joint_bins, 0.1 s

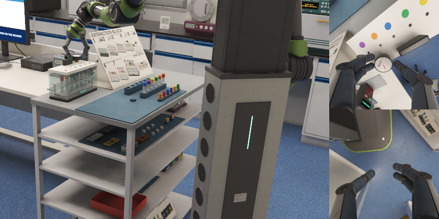R joints 1 -26 85 -1 -98 -1, 152 -223 713, 0 0 -100, 100 0 0, 39, tips 0 -29 145, 12 28 147, -12 28 147. L joints 13 48 45 -40 -89 -94, 701 441 1027, 0 0 -100, -16 99 0, 42, tips 0 30 145, 12 -29 147, -12 -29 147. Torso joints 758. Base. Camera -1176 649 1435, 89 -32 -33, -31 -95 7

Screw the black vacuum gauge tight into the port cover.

128 128 128 128 128 128 80 128 128 128 128 128 128 128 128 128 128 128 127 128 128 128 87 128 129 128 128 128 128 128 128 128 128 128 128 128
